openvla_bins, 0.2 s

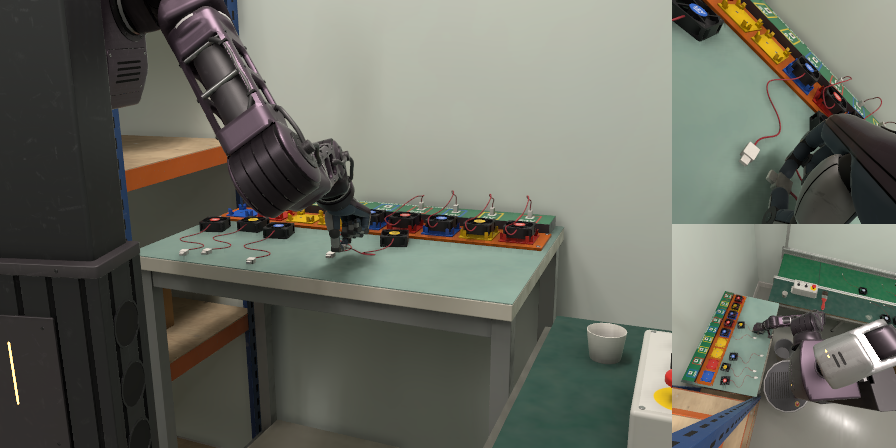R 12 46 1243, 5 96 29, 39 -29 87, 4, tips 14 27 90, 15 49 91, 5 38 53, -8 35 48, -18 35 43. Base. Camera 379, -3 -97 -25

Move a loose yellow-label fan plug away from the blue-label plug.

128 128 124 127 101 121 0 128 128 128 128 128 128 128 128 128 128 128 128 128 128 128 128 128 128
